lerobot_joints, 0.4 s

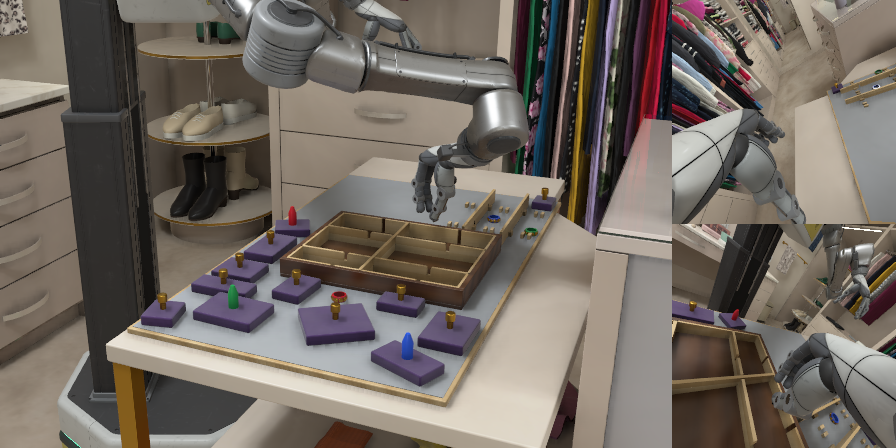R joints 36 55 -41 72 113 -92 -102, 526 -382 86, -13 16 -98, -41 89 20, 14, tips 16 36 134, 25 66 135, 7 66 135, -11 43 71. L joints 33 35 -58 141 12 -110 76, 476 105 242, 0 0 -100, -100 0 0, 104, tips 9 10 133, 25 -112 135, 6 -113 135, -11 -113 131. Torso joints 784. Base. Camera 367 -1716 563, 0 94 -35, 100 0 0
{"right_j1.pos": 35.6, "right_j2.pos": 54.5, "right_j3.pos": -41.4, "right_j4.pos": 71.6, "right_j5.pos": 113.0, "right_j6.pos": -91.8, "right_j7.pos": -102.4, "right_grip.pos": 13, "right_thumb_x.pos": 16.1, "right_thumb_y.pos": 35.6, "right_thumb_z.pos": 134.1, "right_index_x.pos": 25.3, "right_index_y.pos": 65.6, "right_index_z.pos": 135.3, "right_middle_x.pos": 6.7, "right_middle_y.pos": 65.6, "right_middle_z.pos": 135.1, "right_ring_x.pos": -10.7, "right_ring_y.pos": 43.4, "right_ring_z.pos": 71.1, "left_j1.pos": 33.0, "left_j2.pos": 35.3, "left_j3.pos": -58.4, "left_j4.pos": 140.7, "left_j5.pos": 12.1, "left_j6.pos": -109.9, "left_j7.pos": 76.5, "left_grip.pos": 100, "left_thumb_x.pos": 8.8, "left_thumb_y.pos": 9.9, "left_thumb_z.pos": 133.1, "left_index_x.pos": 24.9, "left_index_y.pos": -112.4, "left_index_z.pos": 134.9, "left_middle_x.pos": 6.5, "left_middle_y.pos": -112.6, "left_middle_z.pos": 135.3, "left_ring_x.pos": -11.3, "left_ring_y.pos": -113.2, "left_ring_z.pos": 131.3, "t1.pos": 784.5, "forward.pos": 0.0, "left.pos": 0.0, "turn_left.pos": 0.0}

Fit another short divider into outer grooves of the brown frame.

{"right_j1.pos": 28.7, "right_j2.pos": 58.1, "right_j3.pos": -37.3, "right_j4.pos": 82.6, "right_j5.pos": 111.6, "right_j6.pos": -64.9, "right_j7.pos": -72.8, "right_grip.pos": 13, "right_thumb_x.pos": 16.4, "right_thumb_y.pos": 36.1, "right_thumb_z.pos": 133.8, "right_index_x.pos": 25.4, "right_index_y.pos": 65.7, "right_index_z.pos": 135.3, "right_middle_x.pos": 6.7, "right_middle_y.pos": 65.5, "right_middle_z.pos": 135.1, "right_ring_x.pos": -10.8, "right_ring_y.pos": 43.4, "right_ring_z.pos": 71.0, "left_j1.pos": 32.9, "left_j2.pos": 35.3, "left_j3.pos": -58.4, "left_j4.pos": 140.6, "left_j5.pos": 12.1, "left_j6.pos": -109.9, "left_j7.pos": 76.5, "left_grip.pos": 100, "left_thumb_x.pos": 8.8, "left_thumb_y.pos": 9.9, "left_thumb_z.pos": 133.1, "left_index_x.pos": 24.9, "left_index_y.pos": -112.4, "left_index_z.pos": 134.9, "left_middle_x.pos": 6.5, "left_middle_y.pos": -112.6, "left_middle_z.pos": 135.3, "left_ring_x.pos": -11.3, "left_ring_y.pos": -113.2, "left_ring_z.pos": 131.3, "t1.pos": 784.6, "forward.pos": -0.1, "left.pos": 0.1, "turn_left.pos": 0.0}
